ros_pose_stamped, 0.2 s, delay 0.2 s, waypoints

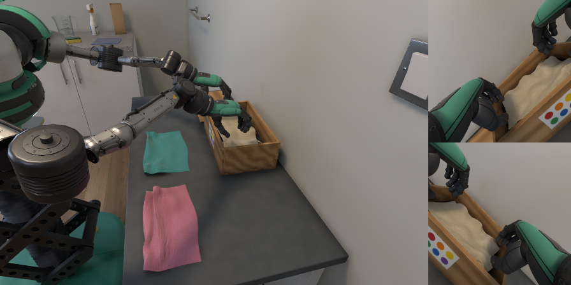R 677 -119 909, 35 0 -94, 92 20 34, 32, tips 15 23 124, 21 70 125, 4 70 125, -13 70 121, -27 72 109. L 680 70 910, 35 1 -94, -92 20 -34, 32, tips 15 -24 124, 21 -70 125, 4 -70 125, -12 -71 122, -27 -73 109. Base. Camera 452 -741 1312, 21 80 -56, 97 -24 2
right_pose: {position: {x: 0.6766, y: -0.1192, z: 0.9093}, orientation: {x: 0.624, y: 0.762, z: 0.112, w: 0.135}}
right_gripper: {position: 0.0323}
right_thumb: {thumb_x: 0.0149, thumb_y: 0.0228, thumb_z: 0.1240}
right_index: {index_x: 0.0211, index_y: 0.0703, index_z: 0.1250}
right_middle: {middle_x: 0.0040, middle_y: 0.0699, middle_z: 0.1248}
right_ring: {ring_x: -0.0127, ring_y: 0.0701, ring_z: 0.1212}
right_little: {little_x: -0.0273, little_y: 0.0724, little_z: 0.1093}
left_pose: {position: {x: 0.6805, y: 0.0695, z: 0.9105}, orientation: {x: -0.623, y: 0.762, z: -0.109, w: 0.141}}
left_gripper: {position: 0.0316}
left_thumb: {thumb_x: 0.0150, thumb_y: -0.0236, thumb_z: 0.1242}
left_index: {index_x: 0.0209, index_y: -0.0701, index_z: 0.1253}
left_middle: {middle_x: 0.0038, middle_y: -0.0702, middle_z: 0.1249}
left_ring: {ring_x: -0.0124, ring_y: -0.0706, ring_z: 0.1219}
left_little: {little_x: -0.0274, little_y: -0.0725, little_z: 0.1089}
base: {forward: 0.0000, left: 0.0000, turn_left: 0.000}

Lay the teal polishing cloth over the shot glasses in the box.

right_pose: {position: {x: 0.6747, y: -0.1192, z: 0.9351}, orientation: {x: 0.626, y: 0.764, z: 0.100, w: 0.121}}
right_gripper: {position: 0.0318}
right_thumb: {thumb_x: 0.0152, thumb_y: 0.0228, thumb_z: 0.1238}
right_index: {index_x: 0.0211, index_y: 0.0713, index_z: 0.1250}
right_middle: {middle_x: 0.0041, middle_y: 0.0707, middle_z: 0.1247}
right_ring: {ring_x: -0.0127, ring_y: 0.0702, ring_z: 0.1212}
right_little: {little_x: -0.0278, little_y: 0.0720, little_z: 0.1090}
left_pose: {position: {x: 0.6793, y: 0.0693, z: 0.9388}, orientation: {x: -0.625, y: 0.765, z: -0.098, w: 0.125}}
left_gripper: {position: 0.0317}
left_thumb: {thumb_x: 0.0150, thumb_y: -0.0237, thumb_z: 0.1243}
left_index: {index_x: 0.0206, index_y: -0.0708, index_z: 0.1248}
left_middle: {middle_x: 0.0039, middle_y: -0.0703, middle_z: 0.1249}
left_ring: {ring_x: -0.0124, ring_y: -0.0707, ring_z: 0.1218}
left_little: {little_x: -0.0271, little_y: -0.0721, little_z: 0.1087}
base: {forward: -0.0001, left: 0.0002, turn_left: 0.000}
